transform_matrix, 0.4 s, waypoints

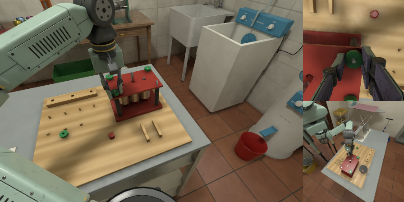R 634 50 167, 0 0 -100, -28 96 0, 27. Base. Head -10 45. Camera 237 -14 491, 70 -12 -70, -17 -99 0
matrix: -0.960 -0.281 0.003 0.634 -0.281 0.960 0.002 0.050 -0.003 0.001 -1.000 0.167; gripper: 0.027
base: 0.000 0.000 0.000
head: -0.168 0.781

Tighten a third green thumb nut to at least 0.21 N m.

matrix: -0.978 -0.207 0.005 0.634 -0.207 0.978 0.001 0.050 -0.005 0.000 -1.000 0.167; gripper: 0.000
